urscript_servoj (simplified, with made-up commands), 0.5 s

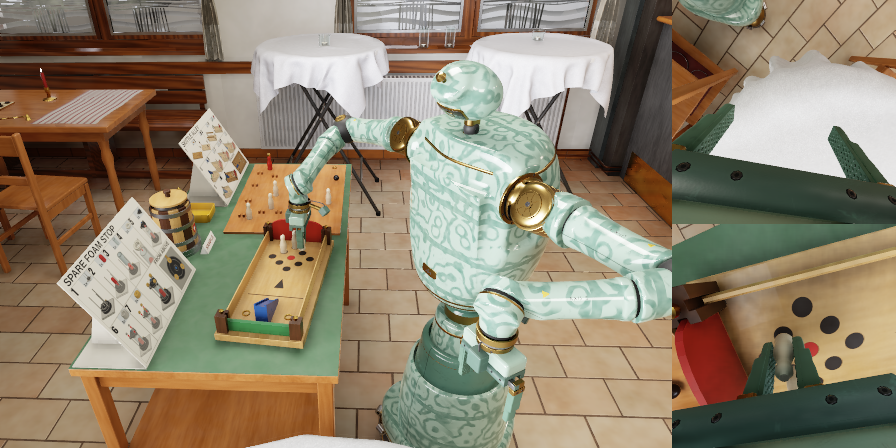R joints 36 80 -52 118 96 -88 98, 354 -404 66, 1 0 -100, 59 81 1, 21. L joints 36 94 -34 125 122 -101 65, 337 422 199, 0 0 -100, 0 100 0, 110. Torso joints 340. Base. Camera 868 882 942, -38 -77 -51, -89 45 -2
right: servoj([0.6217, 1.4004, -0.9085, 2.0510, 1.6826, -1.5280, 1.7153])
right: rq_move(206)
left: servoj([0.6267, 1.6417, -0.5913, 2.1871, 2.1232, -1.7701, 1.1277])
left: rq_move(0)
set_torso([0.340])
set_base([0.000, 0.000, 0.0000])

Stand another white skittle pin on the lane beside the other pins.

right: servoj([0.6061, 1.3834, -0.9185, 2.0320, 1.6508, -1.5053, 1.7053])
right: rq_move(255)
set_base([0.000, 0.000, 0.0001])
